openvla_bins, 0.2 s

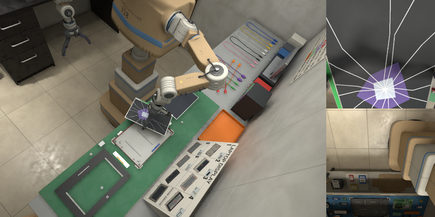R -508 -356 1143, -11 56 82, 67 -56 48, 126, tips 0 -87 139, 0 85 140. L -77 44 1066, -33 42 84, -35 78 -52, 126, tips 0 78 143, 0 -80 144. Base. Camera 1012, 21 -48 -85

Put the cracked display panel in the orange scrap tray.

129 133 126 128 128 128 255 128 131 129 128 126 129 155 125 136 134 115 104 255 128 128 128 128 128 128 128 128 128
